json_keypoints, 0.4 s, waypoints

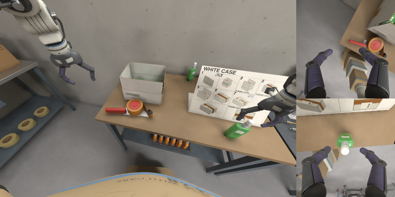R 346 -443 164, 0 1 -100, -29 -96 -1, 77, tips 0 -48 146, 0 46 146. L 441 332 280, 16 7 -98, 38 -92 0, 70, tips 0 44 146, 0 -43 146. Base. Head 4 48. Camera 96 5 564, 66 5 -75, 7 -100 0
{"right": {"points": [345.9, -443.8, 284.4, 359.7, -396.5, 164.6, 331.6, -489.6, 164.1], "thumb": [0.0, -47.5, 146.0], "index": [0.0, 46.4, 146.2]}, "left": {"points": [421.5, 323.7, 398.4, 458.5, 290.0, 280.4, 424.0, 373.4, 280.3], "thumb": [0.0, 43.8, 146.2], "index": [0.0, -43.0, 146.3]}, "base": [0.0, 0.0, 0.000], "head": [0.070, 0.839]}

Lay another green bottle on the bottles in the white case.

{"right": {"points": [345.3, -444.1, 220.5, 359.7, -396.6, 100.9, 331.3, -490.1, 100.2], "thumb": [0.0, -47.8, 146.0], "index": [0.0, 46.7, 146.2]}, "left": {"points": [421.6, 323.4, 398.5, 458.5, 289.8, 280.4, 424.2, 372.9, 280.3], "thumb": [0.0, 44.4, 146.2], "index": [0.0, -43.1, 146.3]}}
